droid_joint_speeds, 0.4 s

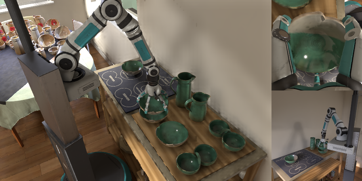R joints 38 41 116 -1 23 -128, 418 -277 968, -1 0 -100, -2 100 0, 158, tips 0 -102 139, 97 -31 139, 57 79 141, -56 79 141, -95 -32 140. Torso joints 871. Base. Camera -354 -1027 1900, 51 60 -61, 73 -68 -6

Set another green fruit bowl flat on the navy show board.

[-0.26, -0.13, 0.02, 0.00, 0.11, 0.24, 0.00, 0.000, 0.000, 0.000, -0.003, -0.003, 0.000, 0.000, 0.000, 0.000, 0.000, 0.000, 0.000, 0.000, 0.000, 0.000, 0.000, 0.000, 0.000, 0.000]
